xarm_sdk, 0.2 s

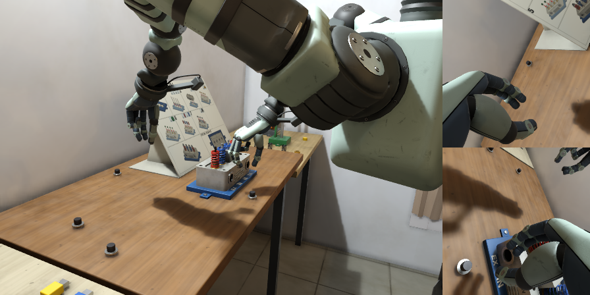R 392 20 92, 0 0 -100, 52 85 0, 25, tips 13 21 105, 20 58 105, 5 59 105, -9 33 55. L 489 249 172, 0 -1 -100, -100 -1 0, 26, tips 13 -20 104, 20 -58 105, 5 -59 105, -8 -34 55. Base. Camera -137 584 350, 72 -64 -27, -66 -75 3
right.set_servo_cartesian([392.4, 19.5, 91.8, -180.0, 0.3, 148.5])
right.set_gripper_position(266)
right.move_thumb(12.8, 20.6, 104.5)
right.move_index(20.1, 58.2, 104.8)
right.move_middle(5.4, 58.6, 104.9)
right.move_ring(-8.6, 33.3, 55.2)
left.set_servo_cartesian([488.9, 248.5, 171.8, 179.8, -0.6, -89.4])
left.set_gripper_position(269)
left.move_thumb(12.5, -20.3, 104.1)
left.move_index(19.6, -57.9, 105.3)
left.move_middle(5.3, -58.9, 104.8)
left.move_ring(-8.4, -34.0, 55.2)
base.move(0.0, 0.0, 0.0)

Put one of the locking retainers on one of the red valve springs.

right.set_servo_cartesian([371.4, 18.2, 59.6, -179.9, 0.2, 154.5])
right.set_gripper_position(269)
right.move_thumb(12.6, 20.6, 104.6)
right.move_middle(5.4, 59.3, 104.8)
right.move_ring(-8.6, 33.5, 54.8)
left.set_servo_cartesian([489.0, 248.2, 172.0, 179.8, -0.6, -89.5])
left.set_gripper_position(270)
left.move_thumb(12.6, -20.1, 104.1)
left.move_index(19.6, -57.8, 105.3)
left.move_middle(5.3, -58.6, 104.8)
left.move_ring(-8.4, -33.9, 55.1)
